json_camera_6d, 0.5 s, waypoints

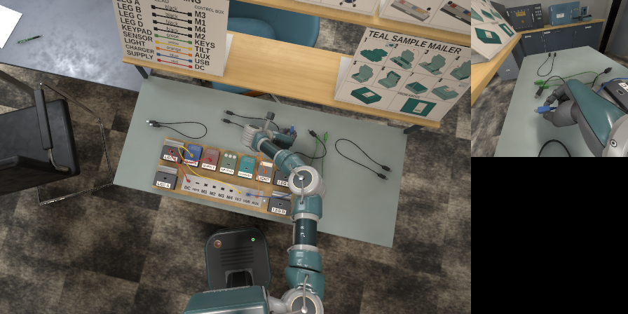R 234 -107 1264, 44 -40 80, 79 60 -14, 0, tips 13 38 125, 20 58 126, 6 45 63, -10 43 56, -22 42 51. Base. Camera 2155, -1 -16 -99
{"arm": {"position": [0.234, -0.107, 1.264], "rotation": [0.425, -0.695, -0.580, 0.790, 0.597, -0.137], "gripper": 0.000, "thumb": [0.013, 0.038, 0.125], "index": [0.020, 0.058, 0.126], "middle": [0.006, 0.045, 0.063], "ring": [-0.010, 0.043, 0.056], "little": [-0.022, 0.042, 0.051]}, "base": [0.000, 0.000, 0.000]}

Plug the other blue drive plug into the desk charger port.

{"arm": {"position": [0.195, -0.078, 1.172], "rotation": [0.820, -0.536, -0.200, 0.503, 0.842, -0.194], "gripper": 0.000, "thumb": [0.018, 0.069, 0.110], "index": [0.021, 0.027, 0.110], "middle": [0.006, 0.045, 0.062], "ring": [-0.010, 0.043, 0.055], "little": [-0.021, 0.041, 0.051]}, "base": [0.000, 0.000, 0.000]}
